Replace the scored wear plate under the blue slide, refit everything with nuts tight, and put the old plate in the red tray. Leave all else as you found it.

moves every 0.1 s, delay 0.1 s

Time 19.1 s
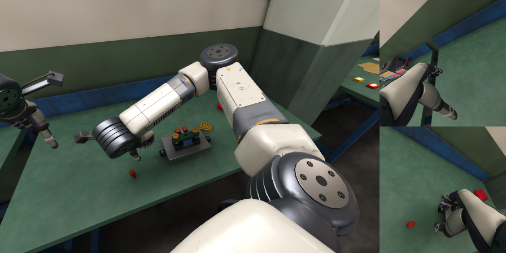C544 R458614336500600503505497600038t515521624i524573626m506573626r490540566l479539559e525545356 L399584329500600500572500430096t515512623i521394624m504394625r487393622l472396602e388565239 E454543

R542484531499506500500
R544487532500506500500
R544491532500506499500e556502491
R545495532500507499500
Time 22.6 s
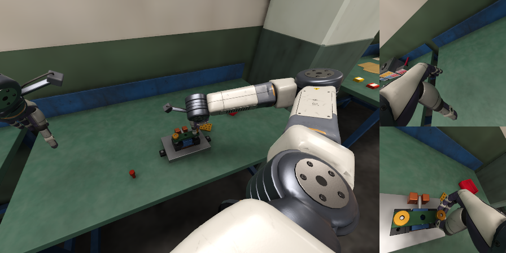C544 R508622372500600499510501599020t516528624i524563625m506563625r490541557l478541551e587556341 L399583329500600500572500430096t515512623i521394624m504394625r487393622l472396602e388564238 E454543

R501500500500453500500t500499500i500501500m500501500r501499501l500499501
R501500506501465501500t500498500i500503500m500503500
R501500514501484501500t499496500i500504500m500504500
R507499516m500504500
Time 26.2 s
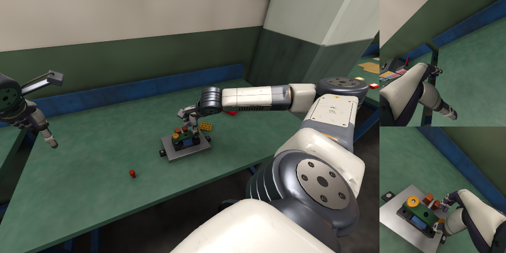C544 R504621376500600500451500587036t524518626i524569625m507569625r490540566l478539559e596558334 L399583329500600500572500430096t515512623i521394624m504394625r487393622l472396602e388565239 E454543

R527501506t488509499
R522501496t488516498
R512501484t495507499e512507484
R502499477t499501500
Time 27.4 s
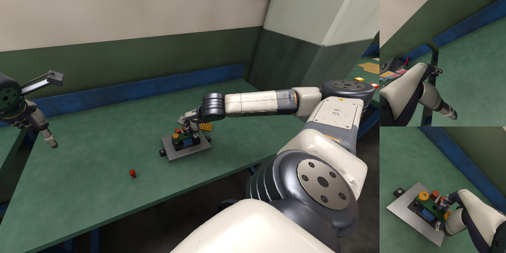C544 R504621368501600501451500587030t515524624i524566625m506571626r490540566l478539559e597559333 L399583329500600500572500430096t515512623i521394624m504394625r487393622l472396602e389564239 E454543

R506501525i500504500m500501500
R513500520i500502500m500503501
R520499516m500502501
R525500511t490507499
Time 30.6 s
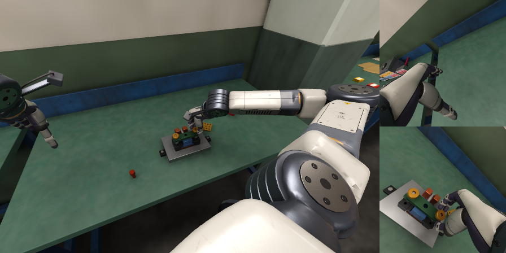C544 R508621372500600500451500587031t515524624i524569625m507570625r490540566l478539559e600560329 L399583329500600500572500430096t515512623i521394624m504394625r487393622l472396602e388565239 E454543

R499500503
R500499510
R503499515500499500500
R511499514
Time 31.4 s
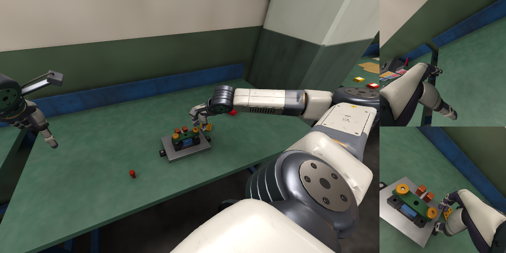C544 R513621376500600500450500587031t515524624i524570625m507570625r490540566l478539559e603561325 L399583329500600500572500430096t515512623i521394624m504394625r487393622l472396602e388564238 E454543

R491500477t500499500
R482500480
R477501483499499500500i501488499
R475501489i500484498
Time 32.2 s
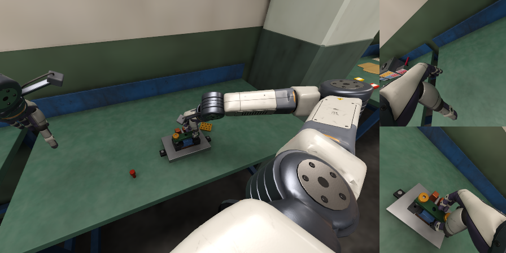C544 R503621369500600500450500587029t515524624i524565624m506569625r490540566l478539559e597559334 L399583329500600500572500430096t515512623i521394624m504394625r487393622l472396602e388565239 E454543

R509500523
R517499518i500501500
R523500514t493505499
R526501508t490507499e517508481
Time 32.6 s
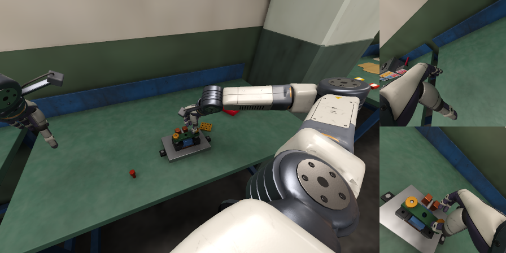C544 R505621377500600500450500587037t526518625i524569626m506570625r490540566l478539559e597559333 L399583329500600500572500430096t515512623i521394624m504394625r487393622l472396602e389565239 E454543

R525501502t485513499e518509480
R517501491t489515498e515507482
R508500480t497503499e510506486
R498499475t501499500
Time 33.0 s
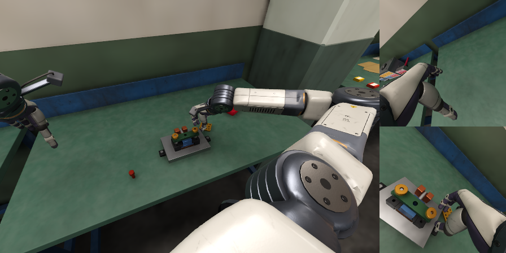C544 R513621376500600500451500587029t513526624i524570625m506570625r490540566l478539559e603561325 L399583329500600500572500430096t515512623i521394624m504394625r487393622l472396602e388564238 E454543

R490499476t503497501
R482501480
R477501484t501499500i501487498
R475501489i500484498
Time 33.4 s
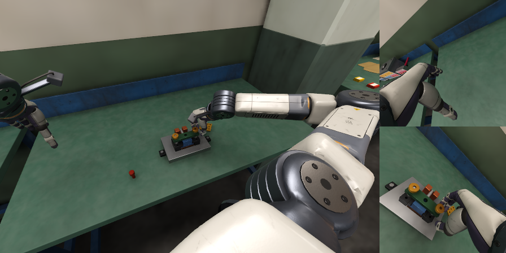C544 R511620369500600501451499587038t514524624i524581626m506573625r490540566l478539559e603561324 L399583329500600500572500430096t515512623i521394624m504394625r487393622l472396602e388564238 E454543

R478500497i499489498m501490499
R485501510i500499500m500489498
R493501521i500503501m500496500
R502501525m500501500
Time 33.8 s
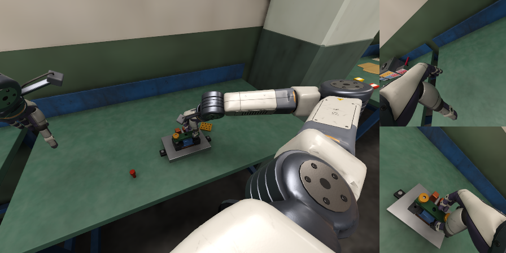C544 R503620369500600500450500587028t515524624i524566624m506569625r490540566l478539559e597559334 L399583329500600500572500430096t515512623i521394624m504394625r487393622l472396602e389564239 E454543

R509499523
R516499518i500501500m500502500
R523500514
R527501508t490507500
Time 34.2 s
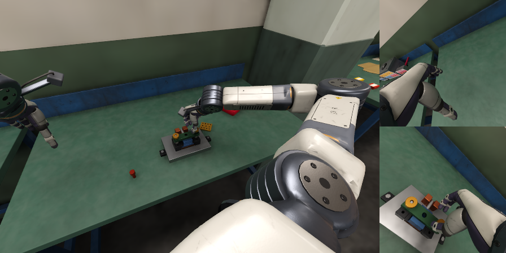C544 R505620377500600500450500587037t526518625i524569625m506570625r490540566l478539559e597559333 L399583329500600500572500430096t515512623i521394624m504394625r487393622l472396602e389564239 E454543

R525502502t489514499
R515502489t494511498
R505500481t498502499e510508487
R493498479t500499500e501505498
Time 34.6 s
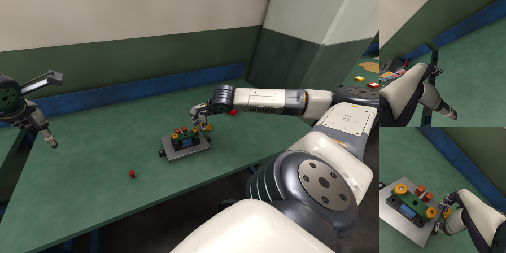C544 R513621376500600500450500587030t514525624i524570625m506570625r490540566l478539559e603561325 L399583329500600500572500430096t515512623i521394624m504394625r487393622l472396602e388564238 E454543

R486499486t502502501i500495500m500495500e494498508
R485502497i500498500
R489503505499498500500t501504500i499497499m500495500
R494501504500493500500t501501499i499497499m500499499
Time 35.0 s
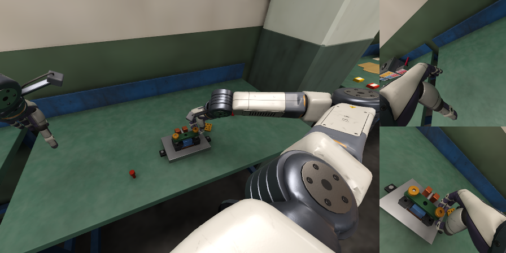C544 R510621371500600501450500587028t514527624i524571626m506568626r490540566l478539559e602561327 L399584329500600500572500430096t515512623i521394624m504394625r487393622l472396602e388565238 E454543

R498499501500485500500t501507498i499495499m500498499r500501499l501500499
R500499500500475500500t502514496i499492498m500496498r500500497l501500497
R500500501500468500500i499493499m500494498
R499499501500464500500t501515496i500494498m500493497r500500497
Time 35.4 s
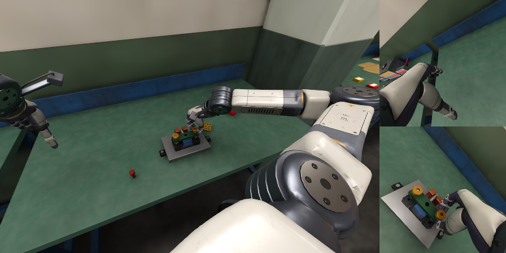C544 R508621372500600500438500578024t515528624i523568625m506566625r490540565l479539559e602561327 L399583329500600500572500430096t515512623i521394624m504394625r487393622l472396602e388565239 E454543

R499498501500463500500t501516495i500493498m499492497r500500497l501500498
R499498501500466500500t501518494l501501498e495501505
R499499500500473501500t502520494i499492498m499491497r500500497l500501498
R499499500500485501500t502519494m500491497r500500497l500500498
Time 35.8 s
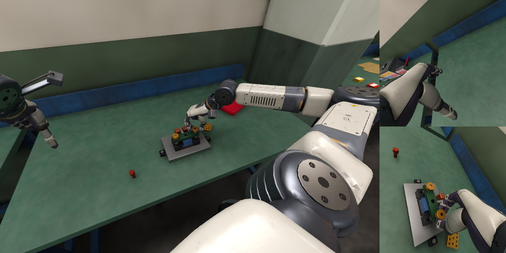C544 R508621372501600500406501534021t515530624i524566624m506565624r490540561l479539555e602560327 L399583329500600500572500430096t515512623i521394624m504394625r487393622l472396602e388565238 E454543

Rl500500498
Rr500501498l500500498
hold
hold
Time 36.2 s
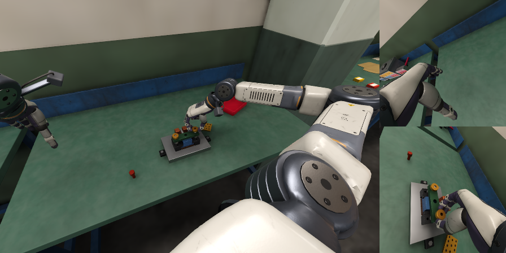C544 R508620372500600500402500521020t515530624i524565624m506564624r491540558l479540553e601561328 L399583329500600500572500430096t515512623i521394624m504394625r487393622l472396602e388564238 E454543

R499493500t501519494m500492497r499501499l500501499
R500486500500501500500
R506480502500505500500
R515480505500509499500t501514496i499494499m500494498r500501499l500501499
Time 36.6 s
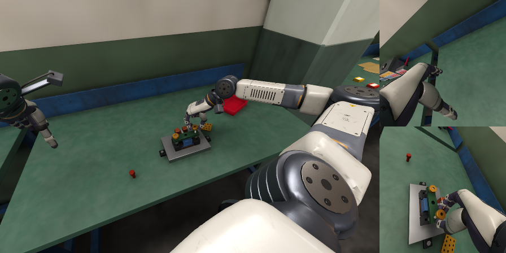C544 R508617373500600500403500522020t515530624i524566625m506564625r490541557l478541552e602561327 L399583329500600500572500430096t515512623i521394624m504394625r487393622l472396602e388564238 E454543

R529487511500514499500
R540498516500517500500t501516495i499493498m500493497r500501499e517512475
R546508518500519500500t501518495i498491498m500492497r500501499
R546514518500519500500t501519494i498491497m500491496
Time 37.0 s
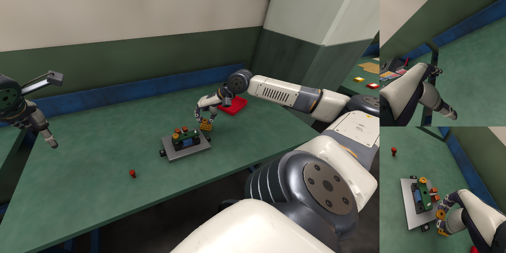C544 R521613378500600500409500542020t515530624i524566625m506565625r490542556l478542551e607564320 L399583329500600500572500430096t515512623i521394624m504394625r487393622l472396602e388565238 E454543

R544519518500519500500t501517495i498492498m500492497
R543522518500519500500t500512497i499494499m500494498
R541525516500519500500t501513496i499494498e508505483
R540529516500519499500t500512497e507505485
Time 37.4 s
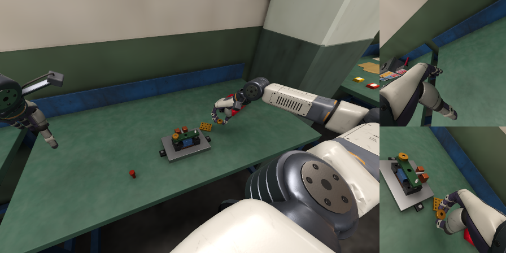C544 R539621385499600500424500565021t514530624i523566625m506565625r490543556l478542551e613566310 L399584329500600500572500430096t515512623i521394624m504394625r487393622l472396602e388565238 E454543

R536532515500519499500t501515495i499493497m500493497e505504489
R531535513500519500500t501517495i499492498m500492497
R522534508501515500500t501519494i499491498
R512529504501510500500
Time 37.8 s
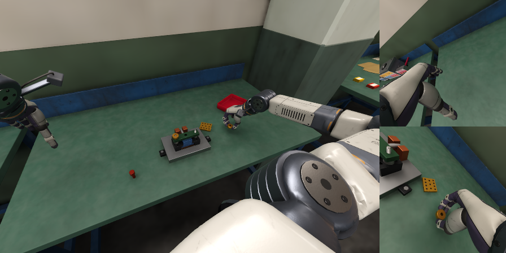C544 R554635391500600499444500583020t514530624i523566625m506565625r490543556l478542551e614567306 L399583329500600500572500430096t515512623i521394624m504394625r487393622l472396602e388564238 E454543

R504521501500505499500m500491496
R501514500t501513496i499493498m500493497
R499506500t501512497i499494499m500494498
hold
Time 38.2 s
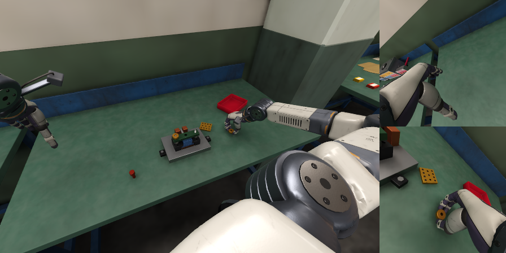C544 R556643391500600500450500587020t514530624i524565625m506564625r490543556l478542551e614567308 L399583329500600500572500430096t515512623i521394624m504394625r487393622l472396602e388564238 E454543

R500501500t502515496i499493498m500494498
Rt502513496i499494498
Rt502514496
Rt501508498i499496499m500496499
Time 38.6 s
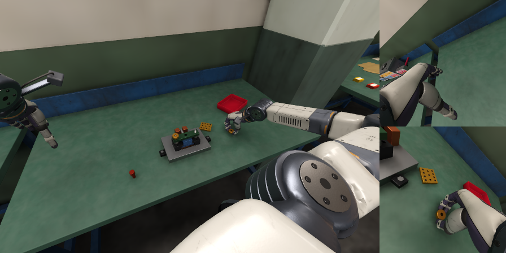C544 R556643391500600500450500586021t514530624i524565625m506565625r490543556l478542551e614567308 L399583329500600500572500430096t515512623i521394624m504394625r487393622l472396602e388564239 E454543

Rt500501500i500499500m500499500
Rt500498500i500502500m500502500
Rt500497500i500504500m500504500
Rt500494500i500506500m500507500r500499502l500499501
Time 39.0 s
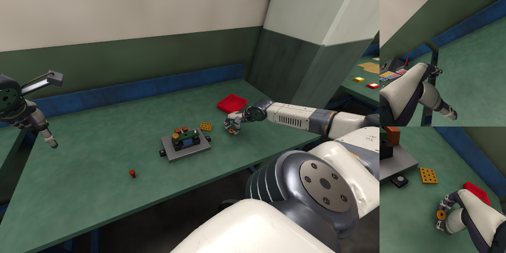C544 R556643391500600500450500586023t514528624i524566625m506565625r490543556l478542551e614567308 L399583329500600500572500430096t515512623i521394624m504394625r487393622l472396602e388564239 E454543

Rt501493500i500506500m500506500r500497503
Rt501493500i500503500r500500505l501498505
Rt501494500m500501500r500499504l501499504
R500497500t501495500i500502500m500501500r500500507l501499506
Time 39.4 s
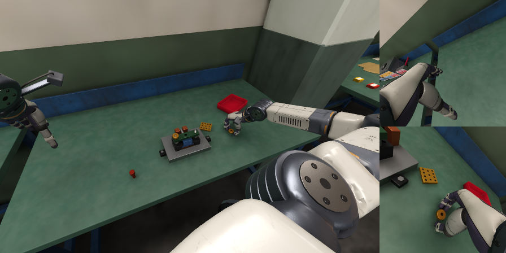C544 R556643391500600500450501586036t515521624i524572625m506572625r490541560l478540554e614567308 L399583329500600500572500430096t515512623i521394624m504394625r487393622l472396602e388564238 E454543

R500489500t501498500r500499505
R498479500501502500500t500501500r500500504l500499504e503502493
R492469497500505500500i500500501l500500502e503504492
R484463494500509500500r500500501l500500501
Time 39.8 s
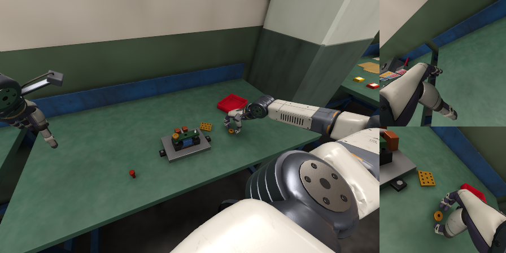C544 R555637391500600500452500587040t515519624i524574625m506573625r490540565l479539559e614567306 L399583329500600500572500430096t515512623i521394624m504394625r487393622l472396602e388564238 E454543

R472463489500512500500i500499500
R462466485500514500500
R457470483500515500500e491498520
R455473482500515500500e485498528
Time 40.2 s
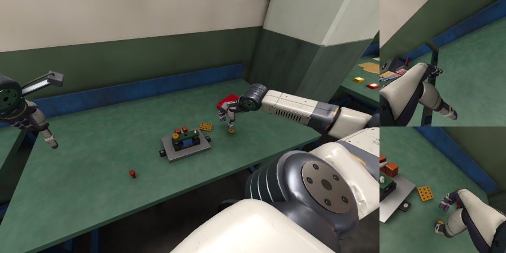C544 R543622386500600500467500595038t515520624i524573625m506573625r490540566l479539559e614567307 L399584329500600500572500430096t515512623i521394624m504394625r487393622l472396602e388565238 E454543

R453476481500515500500e481492535
R453479482500515500500e474486542
R452482481499515500500
R450483480499516500500
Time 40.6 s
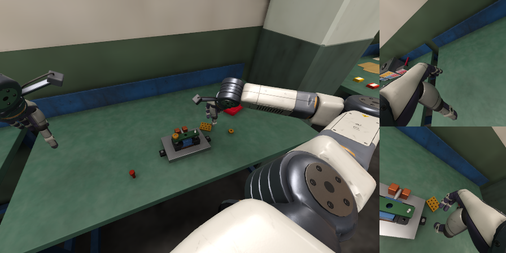C544 R523613378500600501489500599038t515520624i524573625m506573625r490540566l479539559e606564321 L399583329500600500572500430096t515512623i521394624m504394625r487393622l472396602e388564239 E454543

R450486480500515500500
R449490479500515500500
R449495479499515500500e435473543
R452503481499515500500e433476536
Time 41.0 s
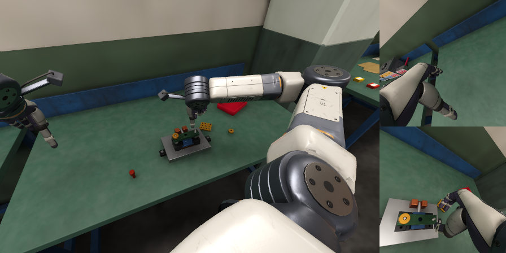C544 R505607371500600501508499600038t515520624i524573625m506573625r490540566l479539559e587554341 L399583329500600500572500430096t515512623i521394624m504394625r487393622l472396602e388564238 E454543

R459513484500514500500e440484527
R470523488500511500500e450494518
R484529494500508501500
R495529498500505501500
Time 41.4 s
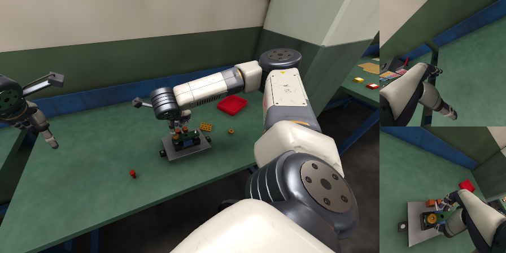C544 R488614364501600500528499596038t515520624i524573625m506573625r490540566l479539559e562548353 L399584329500600500572500430096t515512623i521394624m504394625r487393622l472396602e389565238 E454543

R500523499t501509499i500496500m500496499r500500499l500500499
R500515500t500502500i500499500m500499500r499500500l501500500
R500507500t501510498i499495499m500495499r500500499l500500499
Rt499499501i500498500m501499501r500500501l500500501
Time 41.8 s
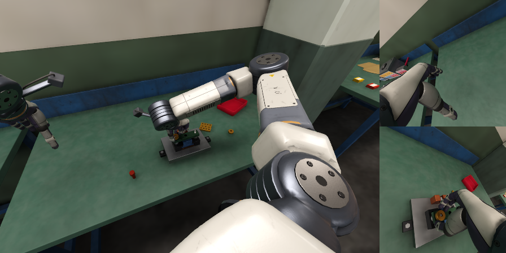C544 R487623364500600500531500595032t515524624i524571625m506571625r490540566l479539559e557551355 L399584329500600500572500430096t515512623i521394624m504394625r487393622l472396602e388565238 E454543

Rt500506500i500497500m500498500r500500499l501500500
Rt501512497i500495499m500496498r500500497l501500498
Rt502523492i499488497m499489496r500500497
Rt502525491i499488497m500488496r500500497l501500497
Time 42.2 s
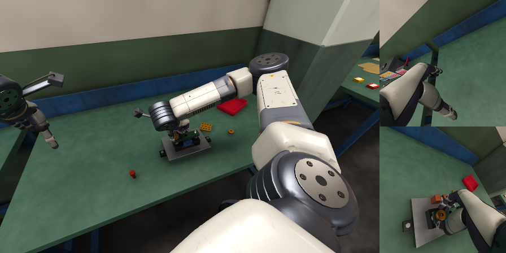C544 R487623363500600500531500595023t516529624i523566624m506567624r490540564l479539558e557551355 L399584329500600500572500430096t515512623i521394624m504394625r487393622l472396602e388565238 E454543

Ri499488497r500500497l501500497
Rt503524491m500490497
Ri498489497r500500497l500500498
Rr500500497l500500498
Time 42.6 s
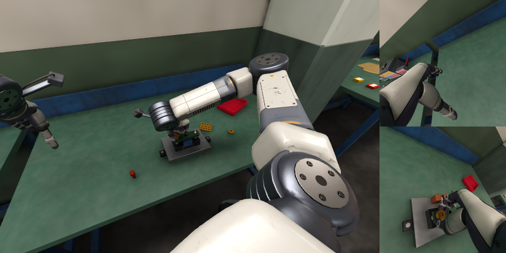C544 R487623363500600500531500595020t515530623i524564624m506565624r490540561l479539555e557551355 L399584329500600500572500430096t515512623i521394624m504394625r487393622l472396602e388565238 E454543

Rl500500498
hold
R500500501500499500500r500501498l500501498
R500500502500493500500
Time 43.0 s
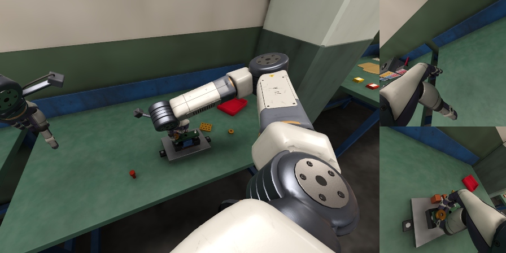C544 R487623363500600500530500595020t515530623i524565625m506565624r490540558l479539553e557551355 L399584329500600500572500430096t515512623i521394624m504394625r487393622l472396602e388565238 E454543

R500499502500484500500
R500499502500473500500r499501499l500501499
R500499502500464500500t501521493i499491497m500492497l500501500
R500499502500456500500t500509498i499496499m500497499r500501500
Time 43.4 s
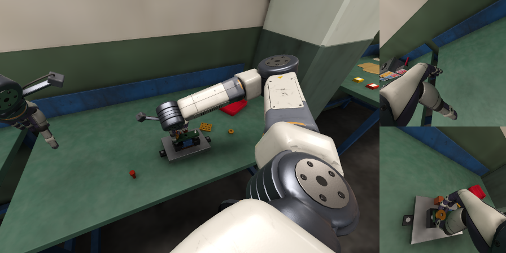C544 R487623364500600500504500600020t516530623i523565625m506564624r490541557l478541551e563552353 L399584329500600500572500430096t515512623i521394624m504394625r487393622l472396602e388565238 E454543

R500499502500452500500t500499500i500501500m500501500r501499501l500499500
R500499508500464501500t500498500i500503500m500503500
R501499515500483501500t500498499i500503500m500504500
R507499516i500502500m500502500
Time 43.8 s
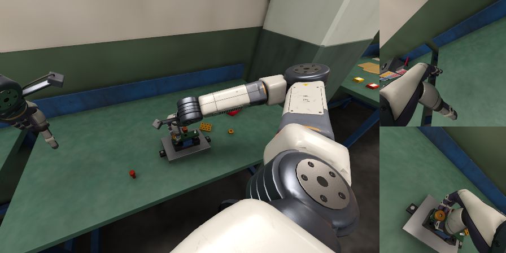C544 R487623365501600500452501588028t518523624i523566625m506566624r491540557l478540551e579555346 L399584329500600500572500430096t515512623i521394624m504394625r487393622l472396602e388565239 E454543

R515500512t498505499
R516500501t499507499m500499500
R512500488t499502500l501500501
R503499479t499499501i500501501m500501501r499499502l501499503
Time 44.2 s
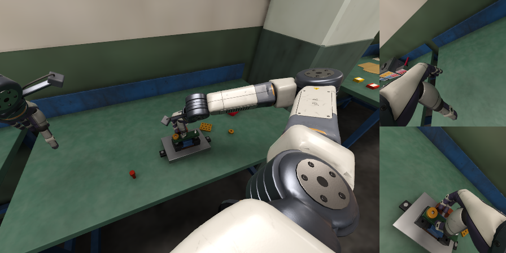C544 R492623367500600500450500587027t516526623i523568625m506567624r491540557l478540551e586556342 L399584329500600500572500430096t515512623i521394624m504394625r487393622l472396602e388565238 E454543

R495499476t499498501m500502501r499501505l500501504
R486500478500500500500r499501505l500499505
R478501480i501494499r500500503e476492515 Le500500501
R475501486i501486498r500500502l501499503
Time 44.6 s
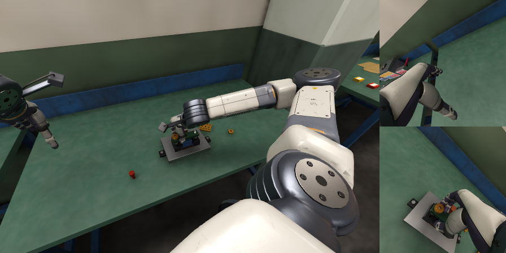C544 R491622361500600501452499587036t515524624i522581627m506569625r490541561l478540555e584556342 L399584329500600500572500430096t515512623i521394624m504394625r487393622l472396602e388565238 E454543

R475500491i500485498r500500502
R481501502m502489499r500500502
R488500515i501500500m501491498
R498501524i500503501m501498500l500500501
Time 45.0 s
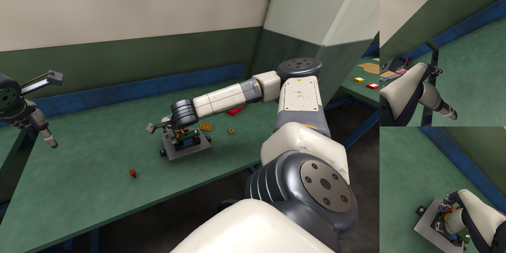C544 R482622359500600500451500587029t515524624i524566625m506570625r490541564l479539558e575552349 L399583329500600500572500430096t515512623i521394624m504394625r487393622l472396602e389564239 E454543

R506501525i500504501m500501500r500500501
R513500521m500503501l500500501
R520499517i500501500r500500501
R524500511t490506499m500501500
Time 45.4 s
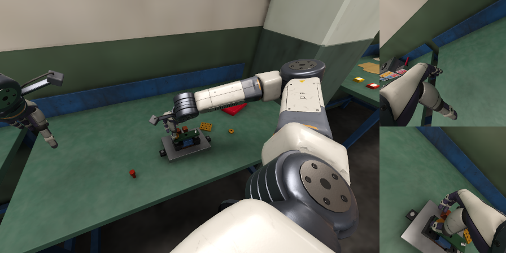C544 R484622368500600499450500587036t527518625i524569626m506569625r490540565l479539559e577553348 L399583329500600500572500430096t515512623i521394624m504394625r487393622l472396602e389564239 E454543

R527501506t484509499
R522501497t485515498
R513501485
R502499477t501500500
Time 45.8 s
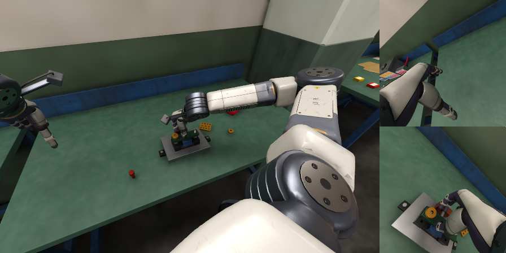C544 R492622367500600500451500587029t513526624i524569626m506570625r490540566l479539559e585555341 L399583329500600500572500430096t515512623i521394624m504394625r487393622l472396602e387564238 E454543

R493499475
R486500479
R479501480e476492515
R477501486t501499500i501486498e473489516
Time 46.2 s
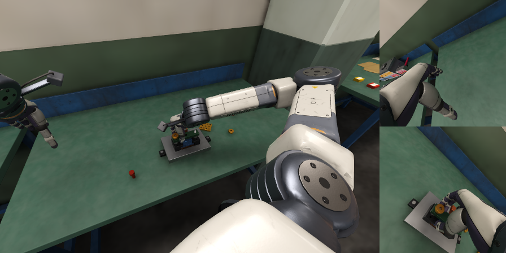C544 R490621360500600501452499588037t514525624i524581627m506573626r490540566l479539559e584555342 L399583329500600500572500430096t515512623i521394624m504394625r487393622l472396602e388564238 E454543

R476501492i499486498m501493499
R481501504i500495499m501488498
R488500515i500501500m500491498
R498500523m500499500
